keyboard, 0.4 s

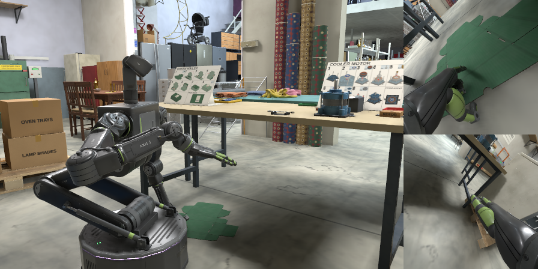R 19 351 1096, 17 98 6, 93 -18 32, 30, tips 56 104 74, 26 143 97, 4 153 102, -18 145 97, -40 123 85. L -148 971 1806, 3 100 1, -32 2 -95, 57, tips 15 -16 107, 25 -133 108, 6 -44 75, -10 -40 66, -21 -39 60. Base. Camera 968, 0 18 98, 100 1 0

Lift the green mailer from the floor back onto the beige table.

L> d2 w5 x1 index 1 -1 -1
